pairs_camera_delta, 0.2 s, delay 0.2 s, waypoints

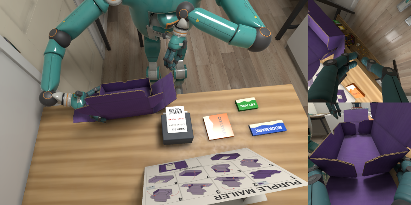R -226 2 868, 94 9 34, 8 89 -45, 126, tips 0 -89 136, 12 89 137, -12 86 138. L 82 -172 866, -16 76 63, 67 -39 63, 10, tips 0 13 145, 12 -13 146, -12 -14 146. Base. Camera 789, -8 -44 -89

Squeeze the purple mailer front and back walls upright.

R: position x=+0 y=-1 z=+0 rotation rx=-0.1 ry=-0.3 rz=-0.2 thumb thumb_x=+0 thumb_y=+2 thumb_z=+1 index index_x=+0 index_y=-3 index_z=+2 middle middle_x=+0 middle_y=+1 middle_z=+0 | L: position x=+0 y=+0 z=-1 rotation rx=+0.4 ry=-0.1 rz=+0.3 grip=+2 thumb thumb_x=+0 thumb_y=+2 thumb_z=+0 index index_x=+0 index_y=-1 index_z=+0 middle middle_x=+0 middle_y=-1 middle_z=+0 | base forward=+0 left=+0 turn_left=+0.0
